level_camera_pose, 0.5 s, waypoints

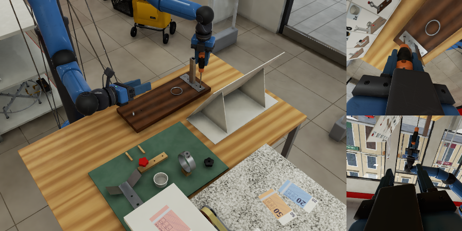R -120 770 900, 76 17 62, -64 35 69, 56. L 122 877 1186, 0 100 -2, -94 1 34, 33. Base. Camera 1073, -1 72 69, 100 1 0
R470692475576517562436535569056 L530719547500600498406501534033 B500500500

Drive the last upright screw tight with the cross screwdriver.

R470693475 L531720546499600499491501600000
